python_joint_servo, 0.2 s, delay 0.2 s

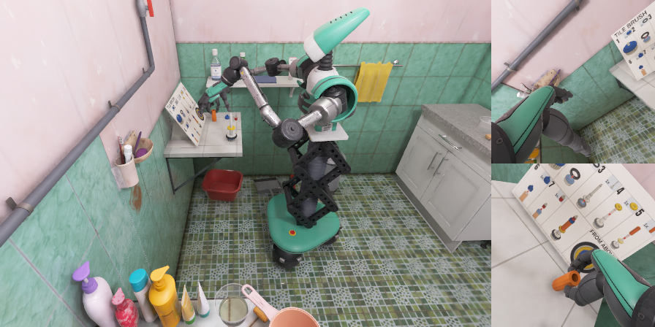R joints 82 56 -100 56 116 -37 -32, 614 -426 896, 0 0 -100, 94 34 0, 25, tips 15 28 124, 24 68 125, 6 68 125, -10 41 58, -22 41 52. L joints 74 41 -39 103 53 -103 38, 538 203 1195, 0 0 -100, -100 0 0, 96, tips 15 12 123, 21 -106 124, 4 -106 125, -13 -107 122, -28 -104 102. Torso joints 316. Base. Camera 435 1240 1660, -2 -81 -59, -100 2 1
right.servo_j([1.438, 0.971, -1.747, 0.976, 2.019, -0.652, -0.563])
right.gripper.move(0.025)
right.move_thumb(0.015, 0.028, 0.124)
right.move_index(0.024, 0.068, 0.125)
right.move_middle(0.006, 0.068, 0.125)
right.move_ring(-0.010, 0.041, 0.058)
right.move_little(-0.022, 0.041, 0.052)
left.servo_j([1.292, 0.719, -0.673, 1.790, 0.922, -1.802, 0.666])
left.gripper.move(0.096)
left.move_thumb(0.015, 0.012, 0.123)
left.move_index(0.021, -0.106, 0.124)
left.move_middle(0.004, -0.106, 0.125)
left.move_ring(-0.013, -0.107, 0.122)
left.move_little(-0.028, -0.104, 0.102)
torso.move(0.316)
base.move(0.000, 0.000, 0.000)

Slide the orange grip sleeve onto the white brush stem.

right.servo_j([1.568, 1.067, -1.763, 1.207, 2.015, -0.767, -0.630])
right.gripper.move(0.009)
right.move_thumb(0.016, 0.044, 0.119)
right.move_index(0.023, 0.060, 0.123)
right.move_middle(0.006, 0.060, 0.122)
right.move_ring(-0.010, 0.042, 0.056)
right.move_little(-0.022, 0.042, 0.051)
